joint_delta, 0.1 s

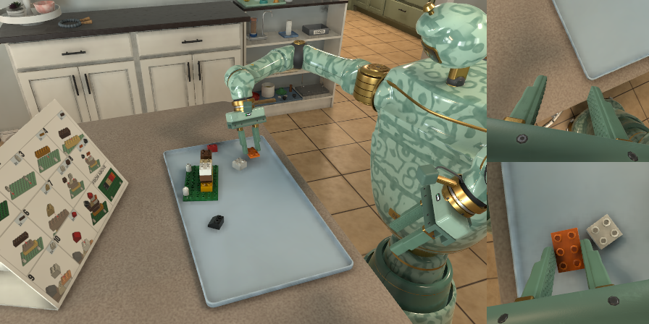R joints 102 87 -94 111 -95 93 -91, 407 -376 49, 3 43 -90, 100 -10 -1, 31. L joints 77 60 -37 134 -125 110 -12, 427 195 187, 40 -41 -82, -71 -71 0, 50. Torso joints 283. Base. Camera 923 513 707, -40 -72 -57, -88 48 0

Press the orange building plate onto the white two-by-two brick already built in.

R538445526458493548544490 B500500500
